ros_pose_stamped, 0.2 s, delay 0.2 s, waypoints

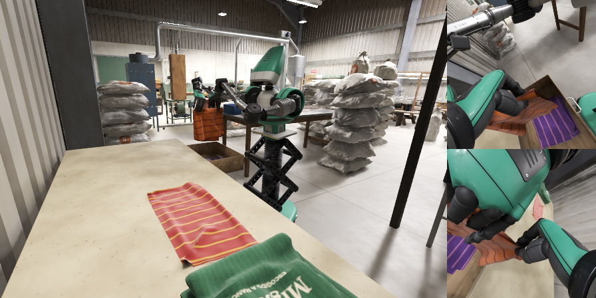R 515 -169 1084, 25 2 -97, 0 100 3, 0, tips 15 35 124, 21 48 125, 5 49 126, -13 47 122, -28 49 109. L 372 -178 1078, -5 -3 -100, 0 100 -3, 0, tips 15 -32 124, 21 -46 124, 5 -47 125, -12 -47 122, -28 -86 110. Base. Camera 1102 1232 1268, -47 -84 -29, -88 48 1
right_pose: {position: {x: 0.5155, y: -0.1695, z: 1.0839}, orientation: {x: 0.004, y: 0.992, z: 0.013, w: 0.124}}
right_gripper: {position: 0.0000}
right_thumb: {thumb_x: 0.0149, thumb_y: 0.0347, thumb_z: 0.1244}
right_index: {index_x: 0.0214, index_y: 0.0477, index_z: 0.1248}
right_middle: {middle_x: 0.0048, middle_y: 0.0487, middle_z: 0.1263}
right_ring: {ring_x: -0.0129, ring_y: 0.0472, ring_z: 0.1216}
right_little: {little_x: -0.0278, little_y: 0.0488, little_z: 0.1094}
left_pose: {position: {x: 0.3725, y: -0.1780, z: 1.0784}, orientation: {x: -0.001, y: -1.000, z: 0.013, w: 0.025}}
left_gripper: {position: 0.0000}
left_thumb: {thumb_x: 0.0145, thumb_y: -0.0323, thumb_z: 0.1238}
left_index: {index_x: 0.0208, index_y: -0.0463, index_z: 0.1243}
left_middle: {middle_x: 0.0047, middle_y: -0.0473, middle_z: 0.1255}
left_ring: {ring_x: -0.0124, ring_y: -0.0475, ring_z: 0.1221}
left_little: {little_x: -0.0280, little_y: -0.0856, little_z: 0.1097}
base: {forward: 0.0000, left: 0.0000, turn_left: 0.000}

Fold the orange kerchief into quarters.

right_pose: {position: {x: 0.5159, y: -0.1701, z: 1.0839}, orientation: {x: 0.004, y: 0.993, z: 0.015, w: 0.117}}
right_thumb: {thumb_x: 0.0199, thumb_y: 0.0744, thumb_z: 0.1034}
right_index: {index_x: 0.0183, index_y: 0.0267, index_z: 0.1141}
right_middle: {middle_x: 0.0050, middle_y: 0.0357, middle_z: 0.1189}
right_little: {little_x: -0.0278, little_y: 0.0487, little_z: 0.1094}
left_pose: {position: {x: 0.3724, y: -0.1772, z: 1.0778}, orientation: {x: -0.001, y: -1.000, z: 0.014, w: 0.020}}
left_thumb: {thumb_x: 0.0197, thumb_y: -0.0702, thumb_z: 0.1048}
left_index: {index_x: 0.0183, index_y: -0.0263, index_z: 0.1133}
left_middle: {middle_x: 0.0050, middle_y: -0.0366, middle_z: 0.1191}
left_ring: {ring_x: -0.0124, ring_y: -0.0478, ring_z: 0.1220}
base: {forward: -0.0002, left: -0.0006, turn_left: 0.000}
